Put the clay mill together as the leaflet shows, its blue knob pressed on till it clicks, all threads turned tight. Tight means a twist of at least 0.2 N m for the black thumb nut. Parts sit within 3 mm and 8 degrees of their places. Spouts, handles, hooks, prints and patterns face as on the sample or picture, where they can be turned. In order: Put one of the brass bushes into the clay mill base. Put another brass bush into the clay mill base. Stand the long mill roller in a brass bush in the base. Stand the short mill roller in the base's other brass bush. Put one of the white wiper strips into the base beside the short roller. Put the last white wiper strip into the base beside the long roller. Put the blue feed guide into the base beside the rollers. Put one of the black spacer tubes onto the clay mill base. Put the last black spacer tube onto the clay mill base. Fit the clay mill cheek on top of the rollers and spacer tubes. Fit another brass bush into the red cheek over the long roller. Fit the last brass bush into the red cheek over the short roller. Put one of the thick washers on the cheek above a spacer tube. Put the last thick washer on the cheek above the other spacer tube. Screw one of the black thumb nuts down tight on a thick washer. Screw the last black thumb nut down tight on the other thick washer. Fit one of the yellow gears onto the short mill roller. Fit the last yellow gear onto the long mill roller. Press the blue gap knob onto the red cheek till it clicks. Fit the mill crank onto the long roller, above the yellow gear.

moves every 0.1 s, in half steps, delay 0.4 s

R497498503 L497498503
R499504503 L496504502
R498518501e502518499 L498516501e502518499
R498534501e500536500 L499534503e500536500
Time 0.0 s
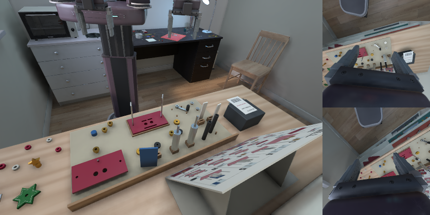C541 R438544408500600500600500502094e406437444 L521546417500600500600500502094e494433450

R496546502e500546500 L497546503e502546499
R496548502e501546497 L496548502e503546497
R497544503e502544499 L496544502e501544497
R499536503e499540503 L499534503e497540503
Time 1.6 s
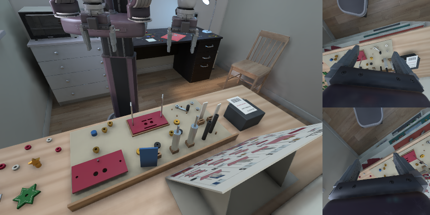C541 R439559408501600500600500503094e406452444 L521561418500600500600500502094e494448450

B550520570
B550520570
B547518567
R496496506 B542516560
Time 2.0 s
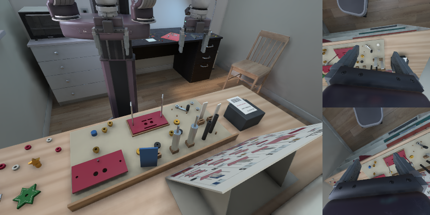C541 R457559397501600500599499517094e418452429 L537561418500600500599500517094e504448447

B535513550
B526510536
B515505521
hold
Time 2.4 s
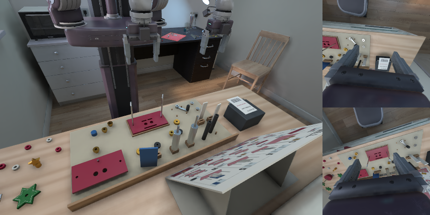C541 R486559384500600500593500537094e440452409 L561561422499600500593501537094e522448444

hold
hold
hold
hold
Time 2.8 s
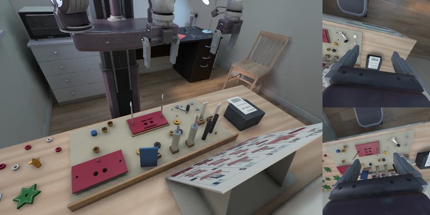C541 R500559381500600500589500545094e454452400 L571561426499600500589501545094e531448444

hold
hold
hold
hold
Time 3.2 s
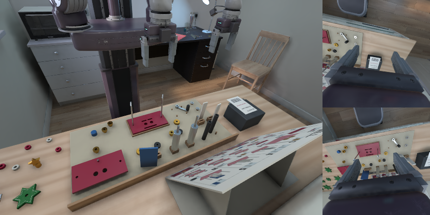C541 R498559382500600500589500545094e454452400 L569561426500600500589500545094e531448444

hold
R495490498500500500460 L497488497500498500460
R492482491500498500460 L491480489500494500460
R474490476500496500460 L473488468500484500460
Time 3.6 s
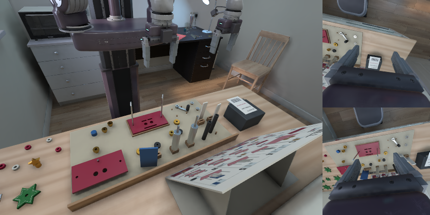C541 R499559382500600500589500545094e455452400 L570561426499600500589500545094e531448444

R456508460500496500470 L457508447500472500478
R446526447500494500500 L448528431500466500500
R445538444500494500500 L445542426500464500500
R443546444500492500500 L445552424498462501500
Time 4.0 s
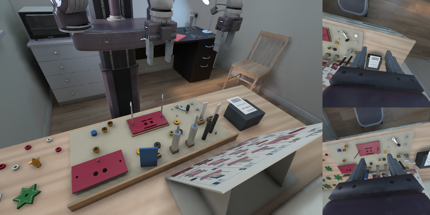C541 R498557380500600500589500546052e453451400 L569559424500600500588500548041e530447444

R443550444498492501500 L446554427498462501500
R441552445498492501500 L444556428498462501500
R441552445498494501500 L444554426497462499500
R441554445498494501500 L442554427497462499500
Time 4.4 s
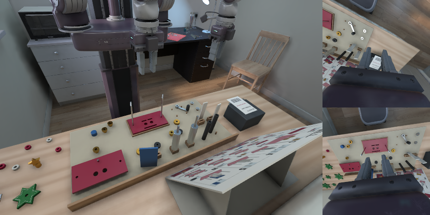C541 R487563369501600501587499550032e451452394 L558566409500600501573499569031e528449436

R443554444497492499500 L444554426498462501500
R442554442497492499500 L444556426498462501500
R444552442498492501500 L445554426498462501500
R443554444498492501500 L445554426497462499500
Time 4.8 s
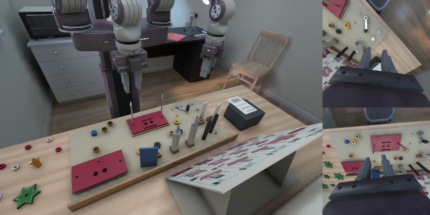C541 R475575357500600501584499554032e449457383 L546578394500600501551499586031e527457421

R444554446498494501500 L444554426497462499500
R445556445498494501500 L444554428496462502500
R446558447498494501500 L446554427496462502500
R450560452498494501500 L446556427498464501500
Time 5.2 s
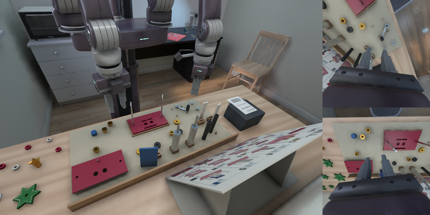C541 R463586344501600500581499559032e446466371 L535590378500600502524498597031e523468407

R457560456498494501500 L448556431498464501500
R466558467498494501500 L456552439497468499500
R475554478 L463548451497474499500
R487540490 L476536469496484502500
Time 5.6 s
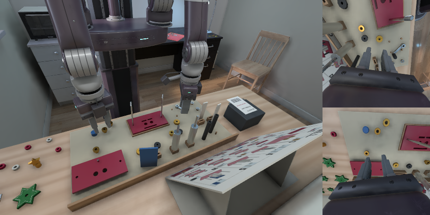C541 R452599332500600500578499563032e441476359 L523602362500600501496499600031e516480395

R495528498 L489526485496492502500
L498514495498496501500
R502502504
hold
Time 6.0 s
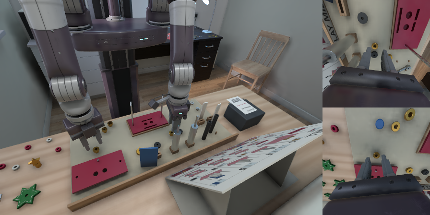C541 R445611325500600500576500565032e436488351 L514613350501600501475499597031e509494387

hold
hold
hold
L500498504
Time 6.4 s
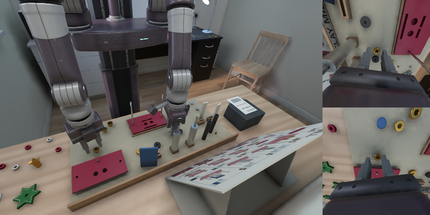C541 R445614325500600500576500565032e436492350 L513616349500600501473499596031e508499386

R502496504 L500496504
hold
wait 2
L503508503
L504518505
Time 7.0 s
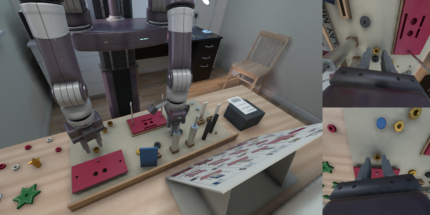C541 R445614325500600500576500565032e436492350 L513615349500600500473500596031e508498386

L504522505
L502520505
R499498503 L501510502
L499504503
hold
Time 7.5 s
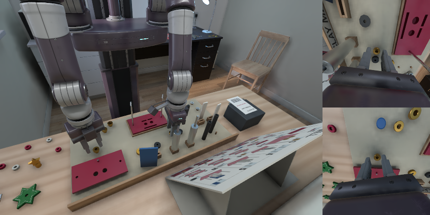C541 R445614325500600500576500565032e436492350 L514617349500600500473500596031e509500385

hold
L501498502498500501469
hold
L500498504500500500500
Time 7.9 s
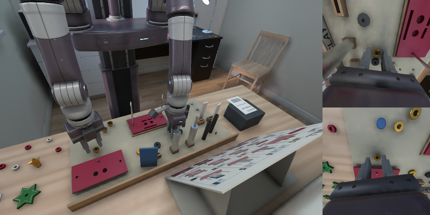C541 R445614326500600500576500565032e436492350 L514620349500600501473499596031e509503385

hold
L499496503
L501486502
L499474503
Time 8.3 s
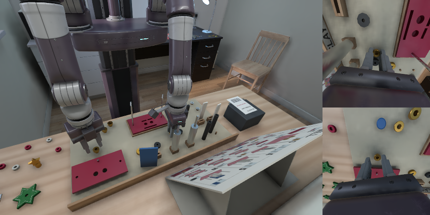C541 R445614326500600500576500565032e436492350 L514621349500600500472500596021e509503385

L493456505500496500500
L486442513500492500500
L466436526500484500500
L443446540502474499500
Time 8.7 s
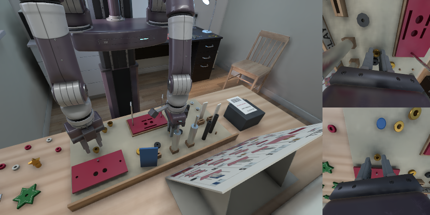C541 R445614325500600500576500565032e436492350 L514620350500600500473500596021e509502385

L428470549502466499500
L423500553503464501500
L437526545501472502500
L459540531501480502500
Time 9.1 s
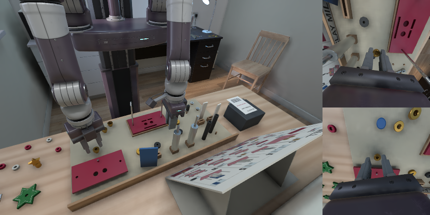C541 R445614325500600500576500565032e436492350 L510609352500600499466501594021e506490388

L479540518
L492530508500496500500
L497514503
hold
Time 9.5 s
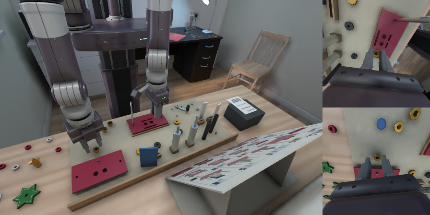C541 R445614326500600500576500565032e436492350 L495607362501600500445500584021e496486390

hold
L502498504
hold
hold
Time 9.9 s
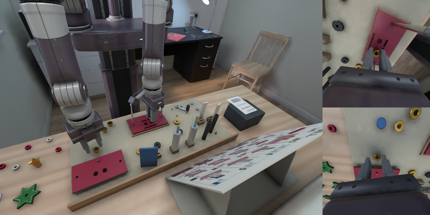C541 R445614325500600500576500565032e436492350 L493614364500600501441500581021e494491389

R503502503 L502506499
R504506505499498498500 L502512499
R504514505 L500512500
R503520503 L500508500
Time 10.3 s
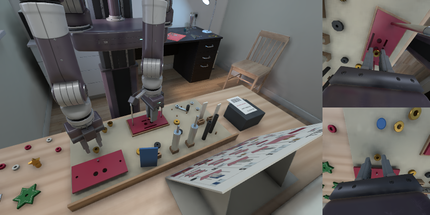C541 R445614326500600500576500565032e436492350 L493614364500600501441500581021e494491389

R503518503 L501508502
R501510502 L502508504
R501504502 L502512504
L502518504
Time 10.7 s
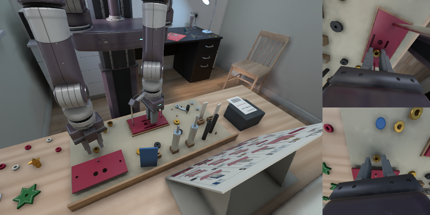C541 R446616326501600500575500566032e437493349 L493616364500600501441500581021e494493388

hold
hold
hold
hold
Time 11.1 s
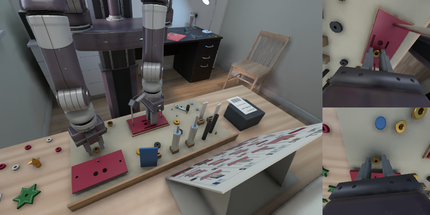C541 R446619326501600499575500566032e437496349 L493617363500600500441500581021e494494388

L497500499
L497496499
L498488501
L500480500
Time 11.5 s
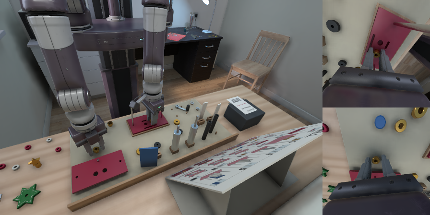C541 R446619326501600499575500566032e437497349 L493619364500600501441499581020e494495387

L501480502
L500486504
L502496504
L501504502
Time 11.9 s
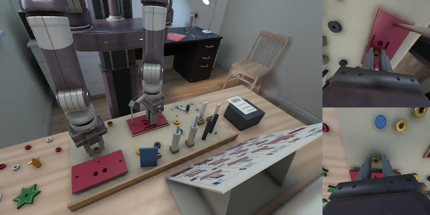C541 R446619326501600500575500566032e437496349 L493617363500600501441500581020e494494388

hold
hold
hold
hold
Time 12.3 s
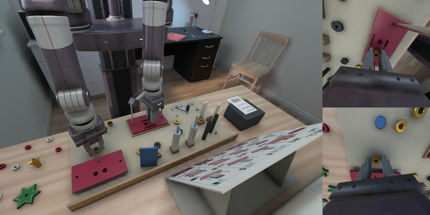C541 R446619326501600499575500566032e437496349 L493615364500600501441500581020e494492388

hold
L501500502503500497500
L501500502507500490500
L501500502510500483500
L501500502513500479500
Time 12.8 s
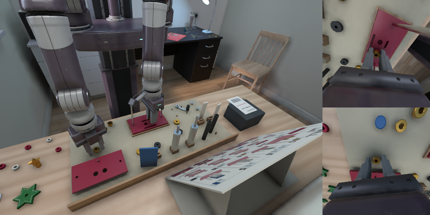C541 R446619326501600500575500566032e437496349 L493616364500600501441500581020e494493388

L501500502514500477500
L502500504514500477500
L502500504512500482500
L501500502508500488500
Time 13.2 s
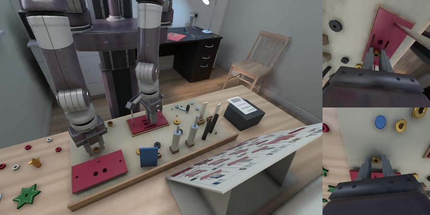C541 R446619326501600500575500566032e437496349 L493616364509599507441500581020e491494388

L499502503504500494500
L499506503501500497500
L502508504
L502510504
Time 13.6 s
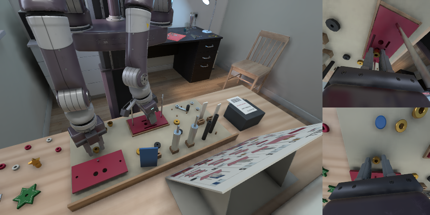C541 R446619326501600500575500566032e437496349 L493617364524596516441501581020e485499387

L501510502
L501514502
L501514502
hold
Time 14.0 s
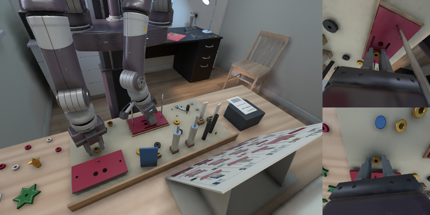C541 R446619326501600500575500566032e437496349 L493618364526595517441501581020e484501386

hold
L501510502
L501508502
L501504502
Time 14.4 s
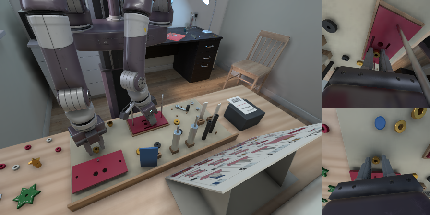C541 R446619326501600499575500566032e437496349 L493619364525595517441501581020e484502386

L499502503
hold
hold
L501500502501500502510
L501500502501500502506
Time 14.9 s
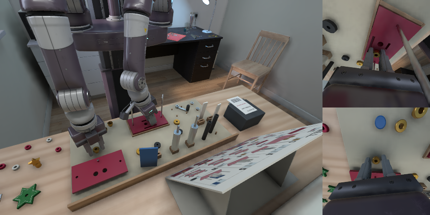C541 R446619326501600500575500566032e437497349 L493619364525595518441501581020e484502386

hold
hold
hold
hold
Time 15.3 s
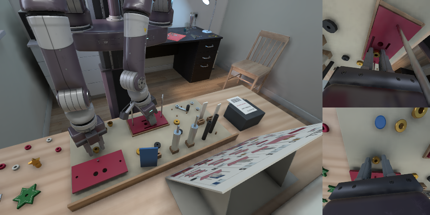C541 R446619326501600499575500566032e437496349 L493618364525595518441500581021e484502386

hold
hold
R501498502500500500469 L499500503497500499509
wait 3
L501494502
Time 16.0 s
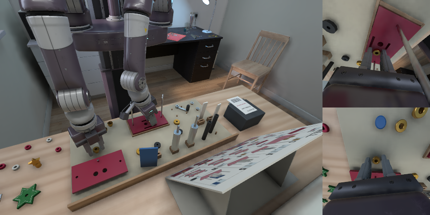C541 R446619326501600500575500566032e437496349 L493619364525595518441500581026e484502386

L503482501500502500500
L506460499501504502500
L512434497502506504500
R502492504 L522416490501512506500
R502480504 L534408483502520510500
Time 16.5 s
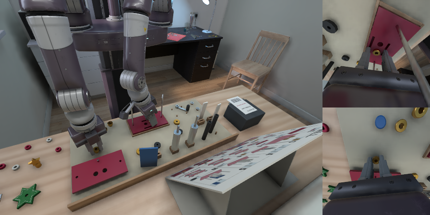C541 R446619326501600500575500566020e437496349 L493618364525595517441501581035e484501386

R504462505498498501500 L547412473501530513500
R508444509498494501500 L557420466500536515500
R519428518501486502500 L566428462499542518500
R532418528503474501500 L571434458499546518500
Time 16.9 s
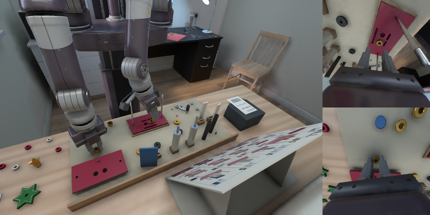C541 R446618326501600500575499566020e437496349 L495606362524596516446499584035e487490389

R548418540502464499500 L574440454496548517500
R559424550500454500500 L578444453495550518500
R566434556501448502500 L578466453494550516500
R570442559503446501500 L574502454493550514500
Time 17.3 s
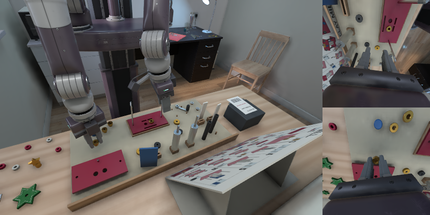C541 R448607327501600499572500569020e438486353 L506589355516598511470494595035e498478393

R571450563502444499500 L556536464494540511500
R574450564502442499500 L534560478496524506500
R574460564502442499500 L512562493496510502500
R575476566502440499500 L502546499
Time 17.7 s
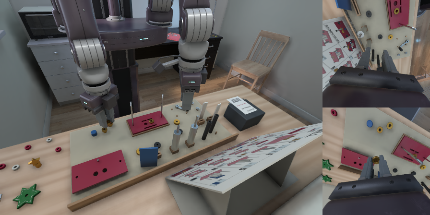C541 R460591337500600498546501589020e444472364 L523578344505600504506496600035e510475394

R569508562502444499500 L496528502
R554550548502456499500
R535584530502472499500
R515600515501486497500
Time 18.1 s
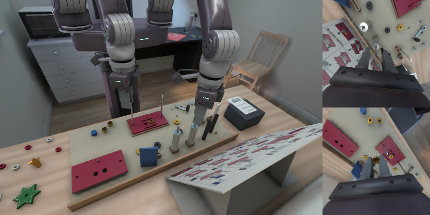C541 R475581350500600499506501600020e451464376 L531588338499600501526500597035e517486390

R502598505
R497586503
R499566503
R499546503
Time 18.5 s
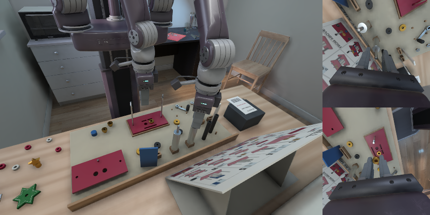C541 R487590360500600500474500597020e462472380 L531592338500600500526500597035e517489389

R498526501 L499498503
hold
hold
hold
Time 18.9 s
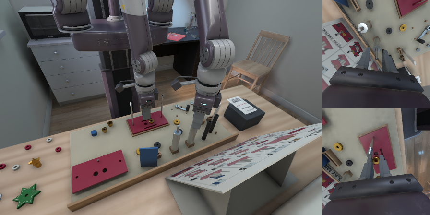C541 R488609360501600500472500596020e468486375 L531592338500600500526500597035e517488389

hold
hold
hold
hold
R496500502
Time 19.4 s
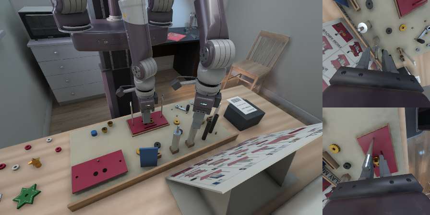C541 R488612360501600500472500596020e468489375 L531592338500600500526500597035e517488389

hold
R498498501
hold
R501502502 L496502502
R501508502 L497512503
R501510502 L499524503501502502500
R499510503 L499536503
R498510501 L499538503500500500500
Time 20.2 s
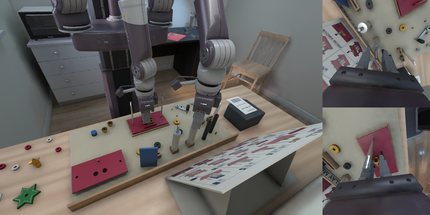C541 R487612360501600500472500596020e468490374 L531592338500600500526500597035e517488389

R498510501 L498528501
R498510501 L498516501
R499510503
R499506503
